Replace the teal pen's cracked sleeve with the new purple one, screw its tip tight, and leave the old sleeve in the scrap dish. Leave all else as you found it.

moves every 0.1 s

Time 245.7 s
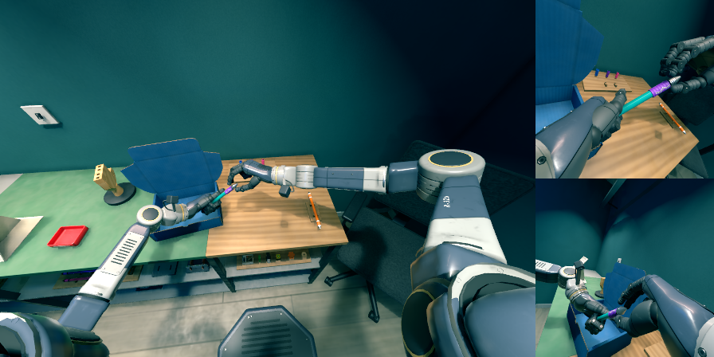C548 R474615346427568493441442556018t515531625i523563625m506563626r490540566l479539559e591567308 L461645339586549487489493401000t554400578i523454556m506457552r488459546l472461549e399618243 E495548

R500500497466533495500
R501500496468530495500e504543485
R501500498468531496500e492538492
R500499500467533496500
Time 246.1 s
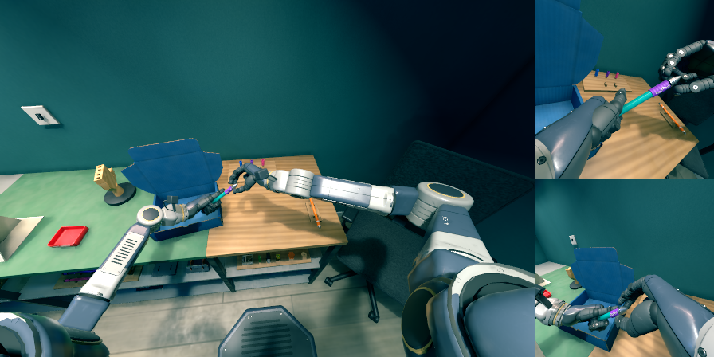C548 R474615346427568493478486596018t515531625i523563625m506563626r490540566l479539560e594584302 L461645339586549487489493401000t554400578i523454556m506457552r488459546l472461549e399618243 E495548

R500500500465533495500e472514512 L500500499
R500500500464534495500
R499500500464535495500e462491523
R499500499464534494500
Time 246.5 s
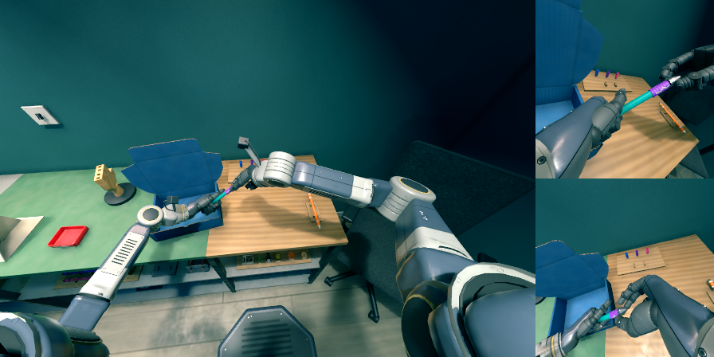C548 R474616346427568493529540587018t515531625i523563625m506563626r490540566l479539560e581587309 L462645339586549487489493401000t554400578i523454556m506457552r488459546l472461549e400618243 E495548

R500499499463534494500e462481521
R500499499463534495500e464482517
R499498500468531496500
R499499499474525496500e475493507
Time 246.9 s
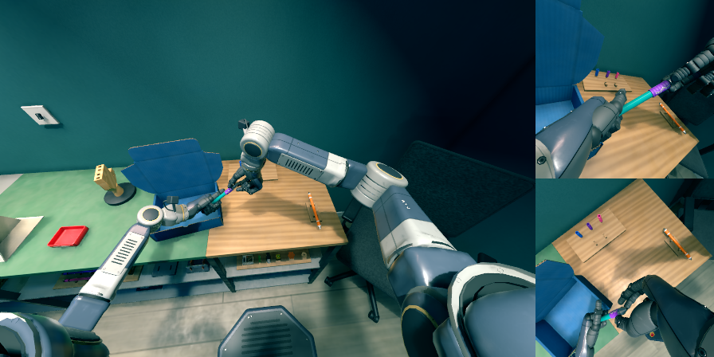C548 R474616345427568493563570533018t515531625i523563625m506563626r490540566l479539560e566582316 L462645339586549487489493401000t554400578i523454556m506457552r488459546l472461549e400618243 E495548

R500499499483516497500
R500498499493506499500
R501499499
hold
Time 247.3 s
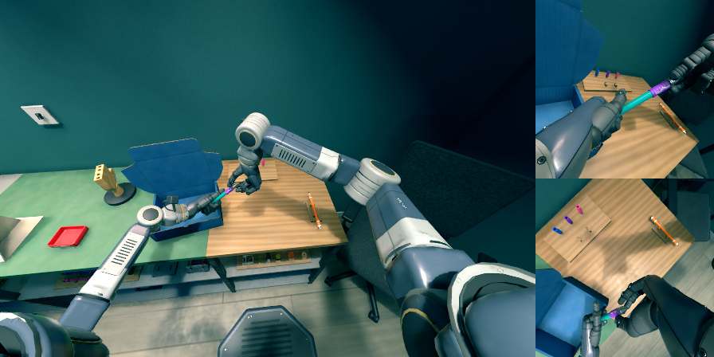C548 R474615345428569493567572519018t515531625i523563625m506563626r490540566l479539560e562580317 L462645339586549487489493401000t554400578i523454556m506457552r488459546l472461549e400618243 E495548

hold
hold
R500500500
hold
hold
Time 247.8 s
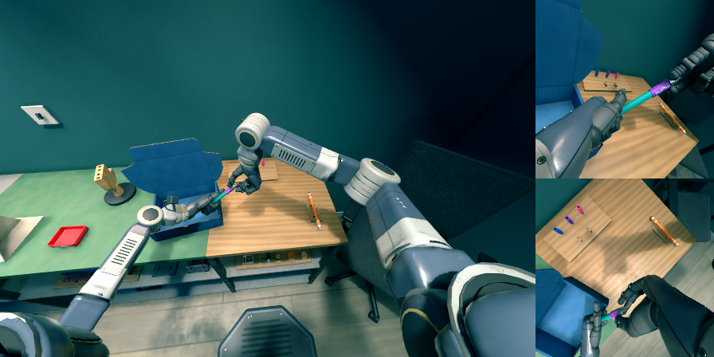C548 R474616346428569493567572519018t515531625i523563625m506563626r490540566l479539560e562580317 L462645339586549487489493401000t554400578i523454556m506457552r488459546l472461549e400618243 E495548

Rt500502500i500499500m500499500
R501500499t500506500i500495500m500494500
R501500499501499500500
Rt500506500i500495500m500494500
R501499499501499500500t500500499i500495500m500499500
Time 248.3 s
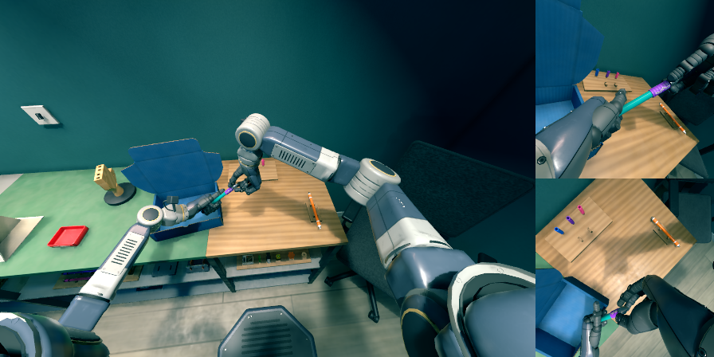C548 R474616346428569493567572520009t515535625i524559626m506559626r490540566l479539560e562580317 L462645339586549487489493401000t554400578i523454556m506457552r488459546l472461549e400618243 E495548

R501499499501499501500t500500499i500494500m500499499
R501500499503498501500t500504499i500499500m500497499
R501500499511490501500t501510498i499499499m500495498r500500499l500501499
R501499499519482502500t501514496i499498498m500494497r500500497l501500497e516501497
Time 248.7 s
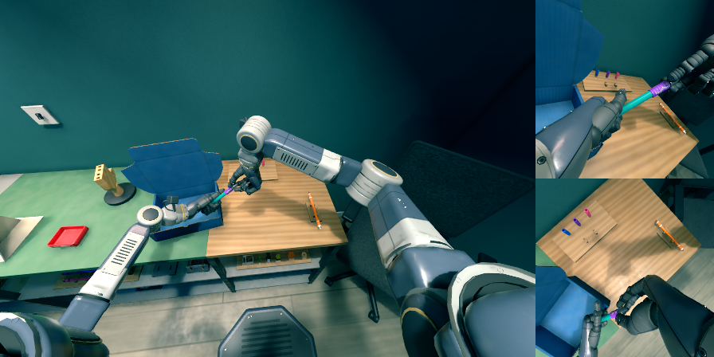C548 R474616346428569493564571531008t515535625i524557626m506558626r490540566l479539560e564581316 L462645339586549487489493401000t554400578i523454556m506457552r488459546l472461549e400618243 E495548

R501500499528474503500i499496498 Li500500501m500499501r500500502l500499501
R502500499535467504500r500500497l501500497e533507489
R502499498537465505500m500494498r500500497l501500497 Li500499500
R502499498537465505500t500512496i499494498m500493497e538511481 Li500499500r500499501l500499501
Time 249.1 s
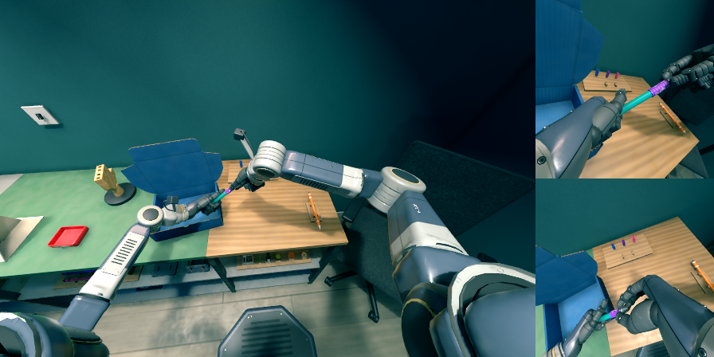C548 R474616346428569493533544584006t516536624i524557625m506558626r490540562l479539556e577584312 L462645339586549487489492401000t554400578i523454557m506456552r488459548l472461551e400618243 E495548

R501500499537465505500t500513496m500492497r500500497l500500498 Li500499498m500498500r500499498l500499498
R501500499537465505500r500500497l500500498e535508478 Lr500498497
R501500499536466505500t500514496 Li500500501m500499501r500500502l500499501
R501500499536466505500m499492497r500501497l500501498e523479493 Li500499500r500500502l500499501
